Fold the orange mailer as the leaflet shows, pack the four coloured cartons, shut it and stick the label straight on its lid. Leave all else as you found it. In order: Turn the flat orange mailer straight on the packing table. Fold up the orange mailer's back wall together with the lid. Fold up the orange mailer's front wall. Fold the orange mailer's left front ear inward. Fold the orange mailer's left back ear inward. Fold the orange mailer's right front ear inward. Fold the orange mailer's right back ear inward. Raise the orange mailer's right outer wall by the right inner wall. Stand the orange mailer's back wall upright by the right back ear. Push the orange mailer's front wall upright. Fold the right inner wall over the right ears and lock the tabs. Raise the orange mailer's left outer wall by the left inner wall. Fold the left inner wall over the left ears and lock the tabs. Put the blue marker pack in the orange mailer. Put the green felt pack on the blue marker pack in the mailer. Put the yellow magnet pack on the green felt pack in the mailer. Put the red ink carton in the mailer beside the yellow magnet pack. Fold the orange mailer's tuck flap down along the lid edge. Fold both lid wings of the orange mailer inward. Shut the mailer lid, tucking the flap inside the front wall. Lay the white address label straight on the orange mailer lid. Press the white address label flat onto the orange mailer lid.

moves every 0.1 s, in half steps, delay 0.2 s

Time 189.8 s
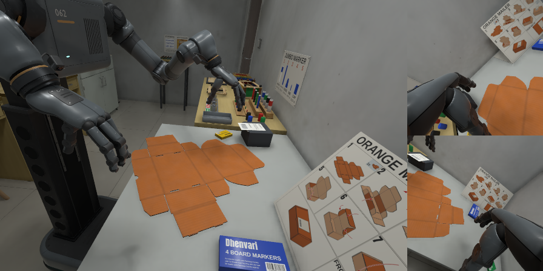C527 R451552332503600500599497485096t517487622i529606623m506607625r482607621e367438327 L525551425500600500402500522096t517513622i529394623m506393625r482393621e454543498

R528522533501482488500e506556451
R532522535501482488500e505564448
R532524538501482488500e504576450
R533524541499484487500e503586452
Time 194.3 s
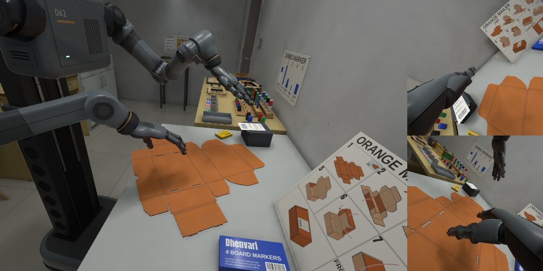C527 R472583380516598507590483539057t583562598i532633607m506638614r480628611e360552336 L525551425500600500402500522023t559397574i533361602m506353609r478356597e454543498

Ri501504495m500507493r499507493
Rt492505498i501505494m500505495
R501512496500494500500 L483510501
R506534484500482500500r500501499 L448532499499496497500m500501500
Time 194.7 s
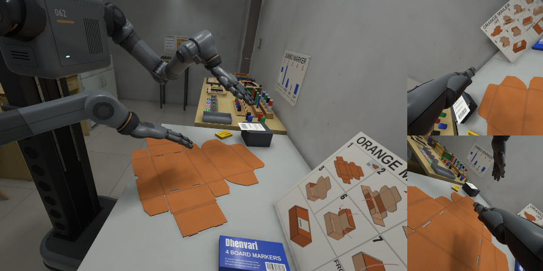C527 R472583380516598507590483539026t561602575i533639602m506651604r478643599e360552336 L525551425500600500402500522025t558397574i533360601m506350606r478356597e454543498

R509548475502474501500r500501498 L422550499499494494500m500497496
R510554471502470501500i500500499 L411556496500492493500
R508556474500474500500 L411556496500492493500
R506556480500484500500r500501498 L413558497499494494500
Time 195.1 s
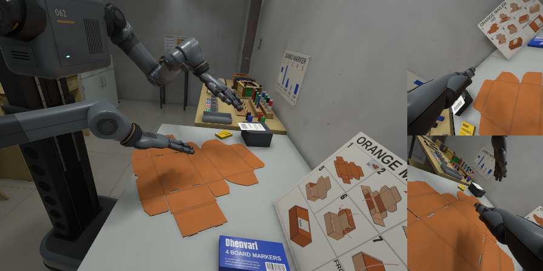C527 R473591377514599509584483552027t559603574i533641600m506653602r478644597e362548330 L513558425503600499402503518025t558397574i533360600m506352607r478356597e447547501

R503558488500490500500i501504495 L412558499498494496500e439522527
R499558497 L412556499501494496500
R500548500 L412556499501494496500
R500526500 L412556499499494494500
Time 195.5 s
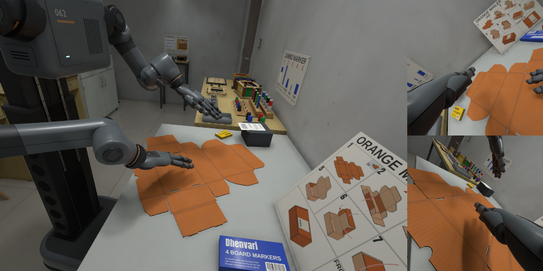C527 R475603373513599511577483561026t558603574i533639601m506653602r478642600e367544324 L495571424508600499401508513025t558397574i533360600m506351606r478356597e433554507

R500506500r500503497 L413556497499494494500
L413558497501492496500e447506515
Rr500503497 L413558497501492496500e451504513
Rr500502497 L412556499499494494500e449504512
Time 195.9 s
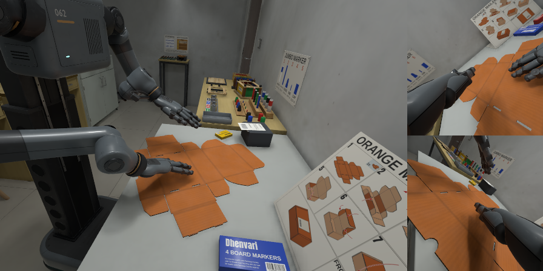C527 R475608373513599511577483561027t558603574i533640600m506653602r478643599e368545326 L476583424513599499401513508025t558397574i533360600m506350606r478356597e420557511

L419558499498494496500e453504510
L436560499499496497500
Rr500501498 L457566500501498498500
Rr500501498 L480570501500498500500
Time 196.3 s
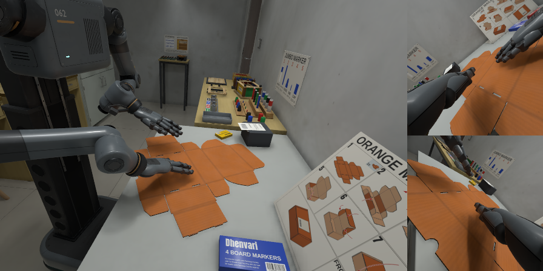C527 R474608373513599511577483561027t558603574i533640600m506653602r478643598e368546326 L459595424517599499401517503025t558397574i533360600m506350606r478356597e409558513

Rr500502497 L494558501
Rr500502497 L500530500m500501500
Lm500497496
Lm500496495
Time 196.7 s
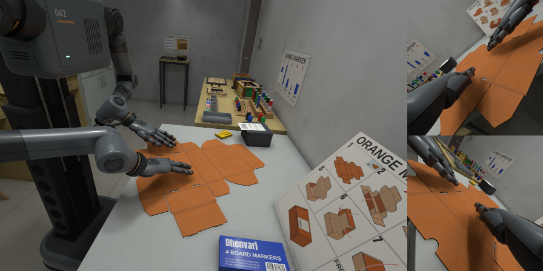C527 R475608373513599511577483561027t558603574i533640600m506653602r478642600e367545326 L455608424518598500402518502025t558397574i533360600m506351606r478356597e405558513

hold
R500508500 L502508501
R500522500 L502524501
R500530500 L500532500m500501500
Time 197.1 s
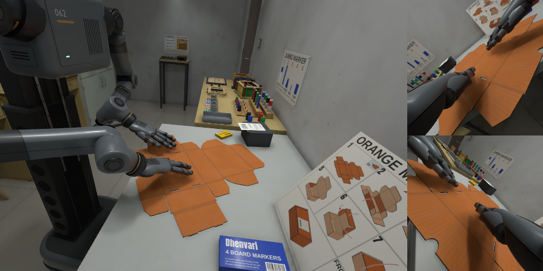C527 R474608373514599511577483561027t558603574i533640600m506653602r478641601e367545326 L455608424517598500402517502025t558397574i533360600m506350606r478356597e405558513

R500528500 L498528499i500500499m500497496
R499520502500502500500 L501524503499502502500m500498497
R495516504500506500500r500502497 L506516506499508504500i500497496m500502502
R488514507501512503500i500502496r500502497 L511510512501514506500m500500499
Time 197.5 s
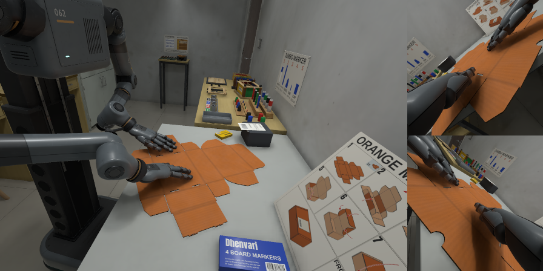C527 R474613373514598511577482561027t558603574i533640600m506653601r478642600e368547327 L455613424520598499402520501027t558397574i533359599m506347602r478356597e405559512

R480512508499520504500r500502497 L518508517502520508500i500498496m500500498
R475510512498524503500i500502497r500502497 L523510520502524508500i500498496
R470510513498526503500i500502497m500498502r500502497 L523510523502526508500i500498496m500503502
R470512513498526503500i500501497r500502497 L522510524502526508500i500498496m500501499
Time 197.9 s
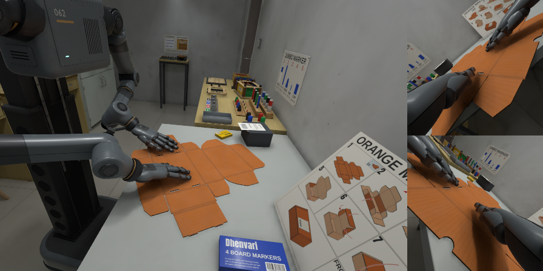C527 R472614375516598511583481552029t558603574i533642598m506654600r478644598e363550332 L457613426521598497403521512028t558397574i533358598m506346601r478356597e407556517

R471512512498526503500i500501497m500497503r500502497 L523510523502526508500i500499496m500504502
R471512512498526506500i500501497m500497504r500501497 L525512524502526508500i500502500m500501498
R471512512498526506500i500500497r500501496 L525510524502524508500i500501498
R471514512498526506500i500497500m500496505r500501496 L525510524503524507500i500500498m500501500
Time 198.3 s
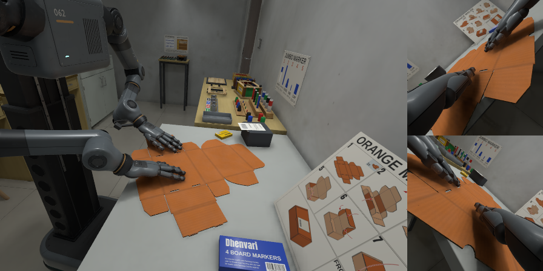C527 R465615378518598507592480533030t558603574i533643596m506655599r478645597e349555351 L462614431519598494408520533029t558397574i533357595m506345598r478355596e414548528

R469512511499526504500i500499498r500501496 L524510525501524506500i500500498
R474510507498522506500i500499499m500493508r500499499 L518508519500520507500m500502503r500502502
R486510503i500500498r500501500 L511508512m500503504r500502503
Li500500501m500503505
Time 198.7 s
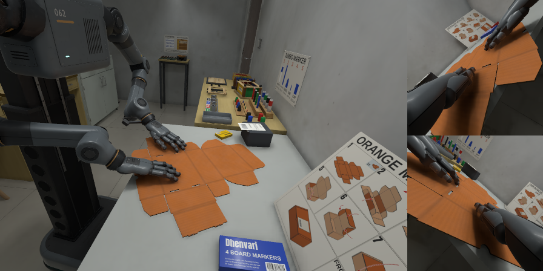C527 R460615381519598505596480518031t558603574i534644593m506657596r478646592e343556365 L466614434518598491414520547030t558397574i533357593m506344596r478354595e417543533

Ri500500501m500492510r500501501 L503508502i500500502m500504505r500503504
Ri500499503m500491510r500498504 Li500500503m500504506
R498500499i500499504m500490511r500497505 L504498501503500507500i500502504
R506480499m500488513r500497503 L508480498i500501503m500504506
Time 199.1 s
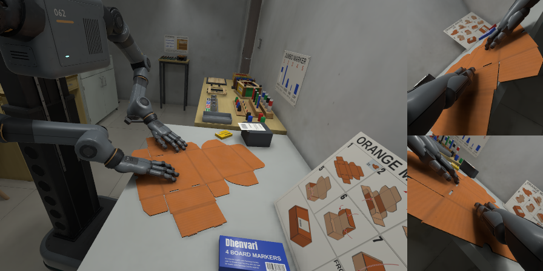C527 R460615381519598503597481516031t558603574i534644592m506657596r478647593e341555370 L466614435518598490416520550030t558397574i533356593m506345597r478354595e418541535

R512466489499500504500i500498504r500498503 L503464499503494507500m500504505r500503503
R522458467499496504500m500492509r500499500 L483454503501484506500r500501501
R531464442501492503500i500500501m500500501 L458462508501476503500m500499500r500499499e473502504
R540478421501488503500m500506494r500501498 L443478513502468501500m500498499r500498498e458514498
